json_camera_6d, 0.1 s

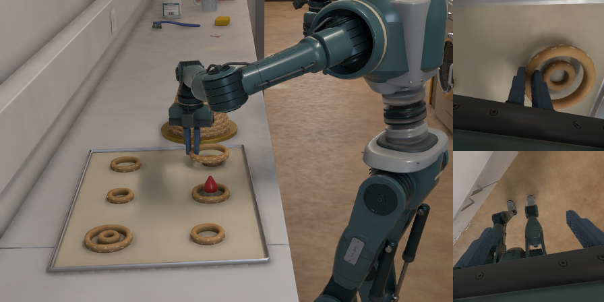R 273 -296 2001, 1 93 37, 57 -31 76, 110. L -89 -3 1774, 1 93 37, 98 6 -18, 11. Base. Camera 689, -1 -93 -37
{"right": {"position": [0.273, -0.296, 2.001], "rotation": [-0.824, -0.198, 0.531, 0.567, -0.312, 0.763], "gripper": 0.110}, "left": {"position": [-0.089, -0.003, 1.774], "rotation": [0.189, -0.364, 0.912, 0.982, 0.059, -0.180], "gripper": 0.011}, "base": [0.000, 0.000, 0.000]}

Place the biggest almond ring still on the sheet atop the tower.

{"right": {"position": [0.273, -0.296, 2.001], "rotation": [-0.824, -0.198, 0.531, 0.567, -0.312, 0.763], "gripper": 0.110}, "left": {"position": [-0.091, -0.043, 1.765], "rotation": [0.120, -0.367, 0.922, 0.993, 0.034, -0.116], "gripper": 0.009}, "base": [0.000, 0.000, 0.000]}
